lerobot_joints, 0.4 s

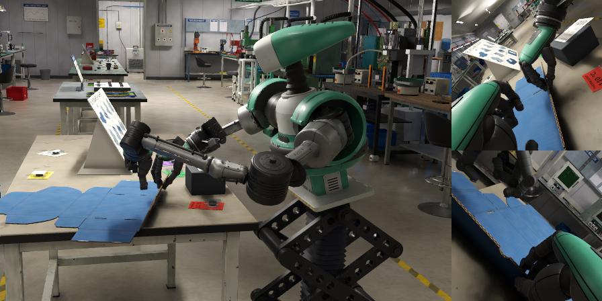R joints 67 37 -67 134 12 -99 71, 483 -47 60, 30 -2 -95, 95 3 30, 0, tips 18 38 123, 23 53 125, 4 49 124, -12 46 120, -28 49 109. L joints 81 40 -58 82 120 -78 -64, 545 76 103, -5 -32 -95, 15 94 -32, 29, tips 16 -16 107, 16 -77 107, 6 -44 74, -10 -40 66, -22 -39 60. Torso joints 156. Base. Camera 706 1524 494, -25 -95 -20, -97 25 3
{"right_j1.pos": 66.9, "right_j2.pos": 36.6, "right_j3.pos": -67.2, "right_j4.pos": 134.1, "right_j5.pos": 12.2, "right_j6.pos": -99.0, "right_j7.pos": 71.4, "right_grip.pos": 0, "right_thumb_x.pos": 17.6, "right_thumb_y.pos": 38.3, "right_thumb_z.pos": 123.5, "right_index_x.pos": 22.5, "right_index_y.pos": 52.9, "right_index_z.pos": 125.2, "right_middle_x.pos": 3.6, "right_middle_y.pos": 48.6, "right_middle_z.pos": 124.3, "right_ring_x.pos": -12.0, "right_ring_y.pos": 45.9, "right_ring_z.pos": 120.3, "right_little_x.pos": -27.7, "right_little_y.pos": 49.2, "right_little_z.pos": 109.4, "left_j1.pos": 81.1, "left_j2.pos": 40.5, "left_j3.pos": -57.5, "left_j4.pos": 82.3, "left_j5.pos": 119.9, "left_j6.pos": -78.0, "left_j7.pos": -63.5, "left_grip.pos": 30, "left_thumb_x.pos": 16.2, "left_thumb_y.pos": -16.3, "left_thumb_z.pos": 106.8, "left_index_x.pos": 16.1, "left_index_y.pos": -76.8, "left_index_z.pos": 107.2, "left_middle_x.pos": 6.1, "left_middle_y.pos": -43.6, "left_middle_z.pos": 74.1, "left_ring_x.pos": -9.7, "left_ring_y.pos": -40.4, "left_ring_z.pos": 65.7, "left_little_x.pos": -21.5, "left_little_y.pos": -38.8, "left_little_z.pos": 59.6, "t1.pos": 155.6, "forward.pos": 0.0, "left.pos": 0.0, "turn_left.pos": 0.0}

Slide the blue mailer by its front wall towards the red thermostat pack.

{"right_j1.pos": 66.9, "right_j2.pos": 36.8, "right_j3.pos": -67.1, "right_j4.pos": 134.2, "right_j5.pos": 12.5, "right_j6.pos": -98.9, "right_j7.pos": 71.3, "right_grip.pos": 0, "right_thumb_x.pos": 14.8, "right_thumb_y.pos": 57.3, "right_thumb_z.pos": 115.5, "right_index_x.pos": 20.4, "right_index_y.pos": 40.6, "right_index_z.pos": 119.9, "right_middle_x.pos": 4.0, "right_middle_y.pos": 45.9, "right_middle_z.pos": 123.0, "right_ring_x.pos": -12.0, "right_ring_y.pos": 45.8, "right_ring_z.pos": 120.4, "right_little_x.pos": -27.7, "right_little_y.pos": 49.1, "right_little_z.pos": 109.4, "left_j1.pos": 78.5, "left_j2.pos": 36.8, "left_j3.pos": -60.2, "left_j4.pos": 78.4, "left_j5.pos": 120.1, "left_j6.pos": -77.0, "left_j7.pos": -69.9, "left_grip.pos": 30, "left_thumb_x.pos": 16.3, "left_thumb_y.pos": -16.4, "left_thumb_z.pos": 106.7, "left_index_x.pos": 16.0, "left_index_y.pos": -76.9, "left_index_z.pos": 107.2, "left_middle_x.pos": 6.1, "left_middle_y.pos": -43.2, "left_middle_z.pos": 74.3, "left_ring_x.pos": -9.7, "left_ring_y.pos": -40.5, "left_ring_z.pos": 64.8, "left_little_x.pos": -21.4, "left_little_y.pos": -38.9, "left_little_z.pos": 59.6, "t1.pos": 155.0, "forward.pos": 0.0, "left.pos": 0.0, "turn_left.pos": 0.0}
